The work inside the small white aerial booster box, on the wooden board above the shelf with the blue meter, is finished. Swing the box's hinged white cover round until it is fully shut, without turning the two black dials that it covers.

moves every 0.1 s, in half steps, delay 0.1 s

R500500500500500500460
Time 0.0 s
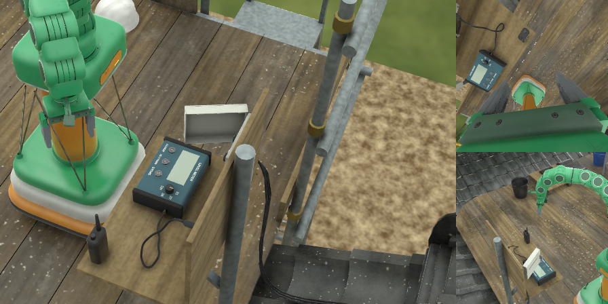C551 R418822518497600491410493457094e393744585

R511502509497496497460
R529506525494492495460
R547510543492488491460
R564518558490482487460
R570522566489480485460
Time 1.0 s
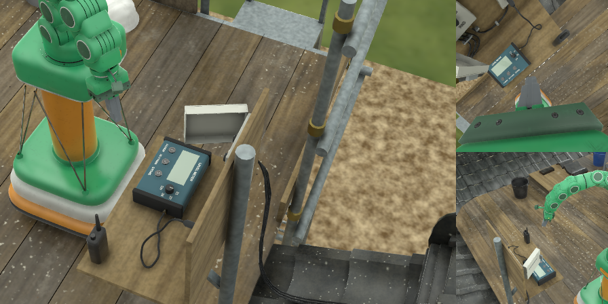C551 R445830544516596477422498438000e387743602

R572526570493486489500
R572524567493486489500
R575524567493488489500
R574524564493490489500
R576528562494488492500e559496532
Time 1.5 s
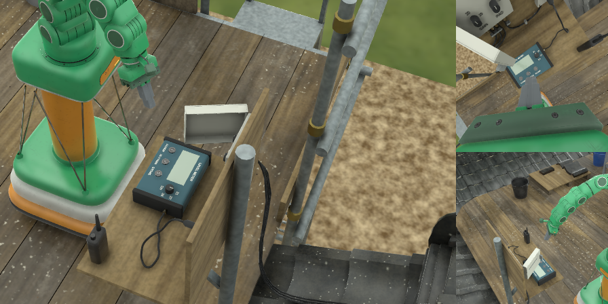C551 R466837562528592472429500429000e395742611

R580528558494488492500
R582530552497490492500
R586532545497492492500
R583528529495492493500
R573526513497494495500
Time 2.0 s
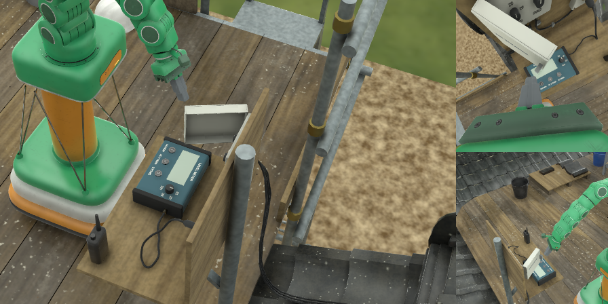C551 R488845576535589470436500423000e415742619

R559522495
R543516487
R525508490
R510504495
hold
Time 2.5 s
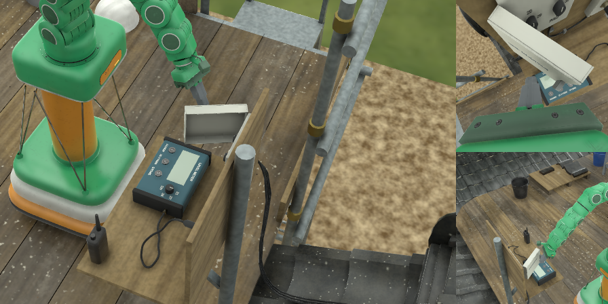C551 R500849575538588470437500422000e428745617

hold
R498500499500498500500
R495500488
R491500474498498499500
R489498461e488506477
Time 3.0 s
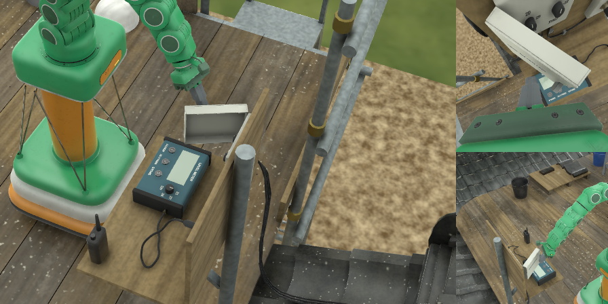C551 R499849573538587470438500421000e427746615

R489498451498498499500
R495498441
R500496432498498499500
R509496428497496497500
R516498432
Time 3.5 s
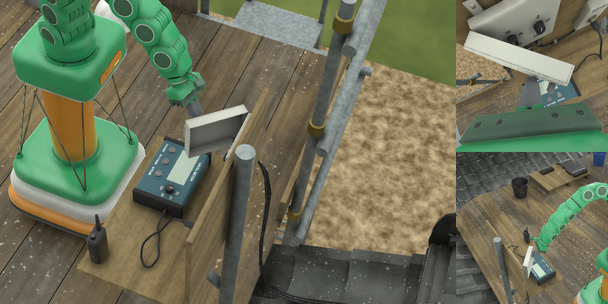C551 R498849557540587471440500420000e423750603

R525498434497498497500
R532498438
R534496448496498499500
R532496459
R525498471497498497500e523508488
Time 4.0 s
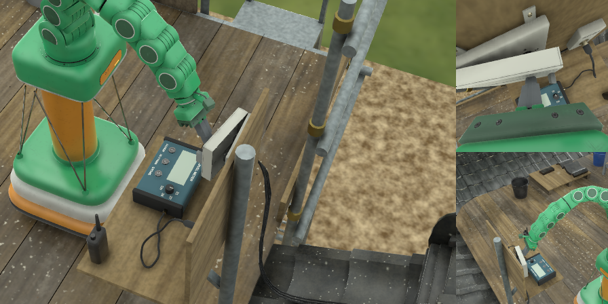C551 R505849541541586470442500419000e425757590

R520498480e518506492
R512500489
R508500494
hold
hold
R489494504
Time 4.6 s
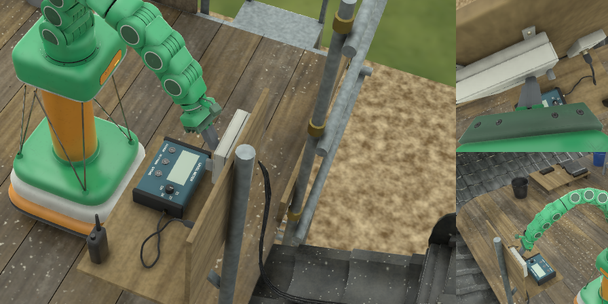C551 R508849537542586470443500418000e429760588

R472488511
R455478519
R442468521500500500540
R442458521500500500540
R445452521500500500540
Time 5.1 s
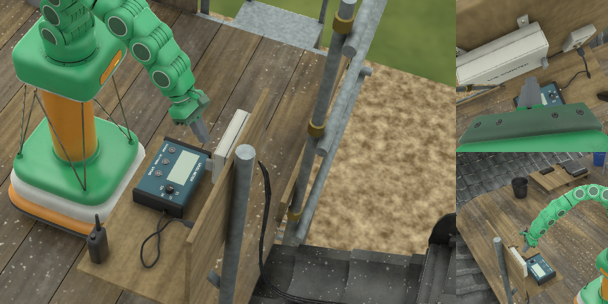C551 R499844540543585469442499418001e419756591

R453454518502500501540e449474525
R464456514502500501540e461476521
R475464510500500500540e470484516
R484478507500500500535e479490509
R492488503e492496503
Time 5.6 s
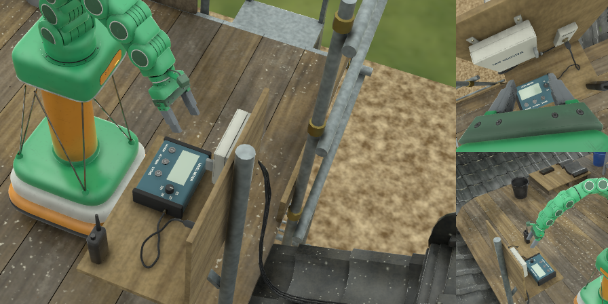C551 R488833545543585469442499418074e405749598

Re497498500
hold
hold
hold
hold
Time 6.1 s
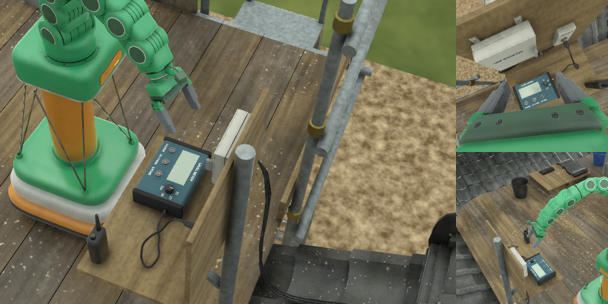C551 R487831545543585469442499418094e404748598

hold
hold
hold
hold
hold
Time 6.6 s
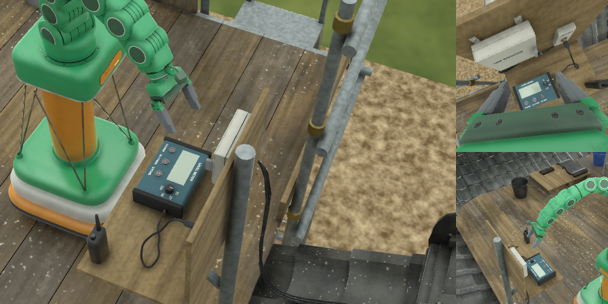C551 R487831545543585469442499418094e404748598

done
